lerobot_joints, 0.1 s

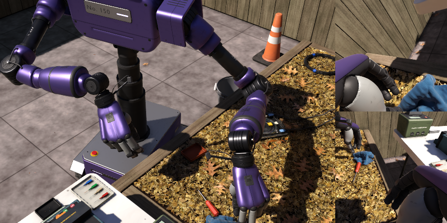R joints 73 -1 -85 98 -129 67 -106, 501 333 747, -37 26 -89, 81 56 -17, 49, tips 26 44 218, 41 120 219, 11 120 219, -17 70 116, -37 69 104. L joints -10 48 24 105 30 -71 38, 588 875 626, 0 -1 -100, -76 -65 1, 31, tips 27 -53 218, 42 -111 219, 11 -111 219, -17 -70 115, -37 -69 104. Torso joints 343. Camera 1665 1085 2066, -69 -35 -63, -45 89 0
{"right_j1.pos": 72.5, "right_j2.pos": -1.1, "right_j3.pos": -84.8, "right_j4.pos": 98.2, "right_j5.pos": -129.5, "right_j6.pos": 67.0, "right_j7.pos": -105.8, "right_grip.pos": 29, "right_thumb_x.pos": 26.2, "right_thumb_y.pos": 44.1, "right_thumb_z.pos": 217.6, "right_index_x.pos": 41.3, "right_index_y.pos": 119.6, "right_index_z.pos": 219.0, "right_middle_x.pos": 11.0, "right_middle_y.pos": 119.7, "right_middle_z.pos": 218.8, "right_ring_x.pos": -17.4, "right_ring_y.pos": 70.2, "right_ring_z.pos": 115.6, "right_little_x.pos": -37.0, "right_little_y.pos": 68.6, "right_little_z.pos": 104.4, "left_j1.pos": -9.7, "left_j2.pos": 48.3, "left_j3.pos": 24.1, "left_j4.pos": 104.5, "left_j5.pos": 30.2, "left_j6.pos": -71.1, "left_j7.pos": 37.7, "left_grip.pos": 19, "left_thumb_x.pos": 26.5, "left_thumb_y.pos": -53.3, "left_thumb_z.pos": 217.5, "left_index_x.pos": 41.8, "left_index_y.pos": -111.3, "left_index_z.pos": 219.3, "left_middle_x.pos": 10.6, "left_middle_y.pos": -110.5, "left_middle_z.pos": 219.2, "left_ring_x.pos": -17.2, "left_ring_y.pos": -70.3, "left_ring_z.pos": 115.2, "left_little_x.pos": -37.5, "left_little_y.pos": -68.7, "left_little_z.pos": 104.0, "t1.pos": 343.4}

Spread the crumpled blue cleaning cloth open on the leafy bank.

{"right_j1.pos": 72.5, "right_j2.pos": -1.1, "right_j3.pos": -84.8, "right_j4.pos": 98.2, "right_j5.pos": -129.4, "right_j6.pos": 66.9, "right_j7.pos": -105.8, "right_grip.pos": 30, "right_thumb_x.pos": 26.6, "right_thumb_y.pos": 44.5, "right_thumb_z.pos": 217.5, "right_index_x.pos": 41.4, "right_index_y.pos": 119.8, "right_index_z.pos": 219.1, "right_middle_x.pos": 11.1, "right_middle_y.pos": 119.9, "right_middle_z.pos": 218.9, "right_ring_x.pos": -17.5, "right_ring_y.pos": 70.1, "right_ring_z.pos": 115.7, "right_little_x.pos": -37.2, "right_little_y.pos": 68.2, "right_little_z.pos": 104.8, "left_j1.pos": -8.6, "left_j2.pos": 47.3, "left_j3.pos": 22.2, "left_j4.pos": 103.9, "left_j5.pos": 27.2, "left_j6.pos": -72.1, "left_j7.pos": 40.2, "left_grip.pos": 19, "left_thumb_x.pos": 26.7, "left_thumb_y.pos": -52.9, "left_thumb_z.pos": 217.6, "left_index_x.pos": 41.9, "left_index_y.pos": -111.3, "left_index_z.pos": 219.3, "left_middle_x.pos": 10.6, "left_middle_y.pos": -110.8, "left_middle_z.pos": 219.3, "left_ring_x.pos": -17.6, "left_ring_y.pos": -70.4, "left_ring_z.pos": 114.8, "left_little_x.pos": -37.1, "left_little_y.pos": -68.7, "left_little_z.pos": 104.5, "t1.pos": 343.4}
